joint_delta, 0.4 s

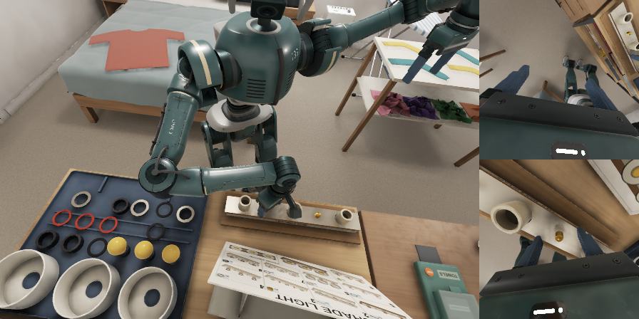R joints 71 39 -80 112 -105 94 60, 406 -133 65, 0 -2 -100, 20 -98 2, 68. L joints 149 63 -112 102 -57 115 -139, 350 332 401, 0 0 -100, 0 -100 0, 110. Torso joints 435. Base. Camera 609 -397 736, -50 31 -81, 45 89 7

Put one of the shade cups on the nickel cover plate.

R538544540547561544500500 L500500500500500500501500
